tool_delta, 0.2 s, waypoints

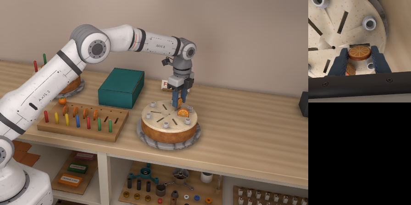R 124 639 1072, 0 100 0, 66 0 75, 41. Base. Camera 752, 2 52 86, 100 -4 0

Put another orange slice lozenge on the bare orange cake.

R500500514500500500499 B500500500
